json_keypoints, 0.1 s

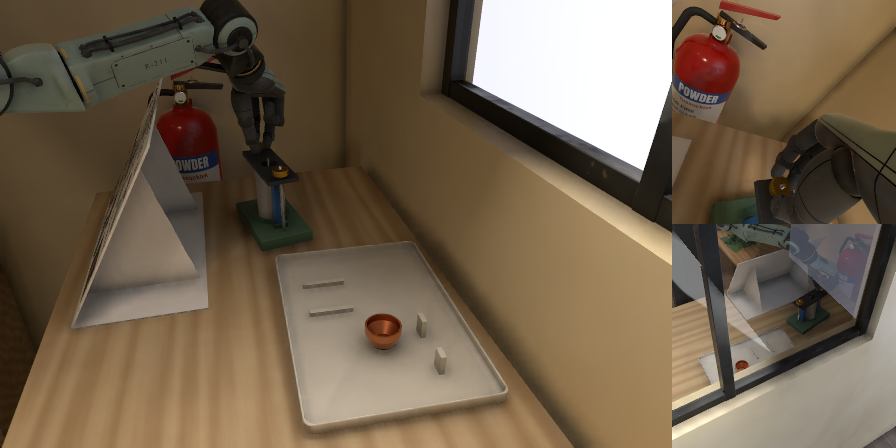R 668 303 950, 0 0 -100, 45 89 0, 15, tips 15 39 148, 32 74 149, 7 73 150, -13 52 67. Camera 590 -630 1289, 21 85 -49, 97 -24 0
{"arm": {"points": [667.5, 302.8, 1070.4, 660.0, 287.2, 950.3, 675.8, 318.8, 950.4], "thumb": [15.3, 39.1, 147.7], "index": [31.9, 74.0, 149.2], "middle": [6.6, 72.9, 149.5], "ring": [-13.5, 51.7, 67.1]}}

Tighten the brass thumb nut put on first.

{"arm": {"points": [668.3, 303.9, 1070.1, 664.0, 294.8, 950.1, 673.4, 313.2, 950.1], "thumb": [28.4, 74.1, 132.7], "index": [27.2, 56.9, 142.2], "middle": [7.1, 56.8, 141.8], "ring": [-13.4, 51.7, 67.1]}}
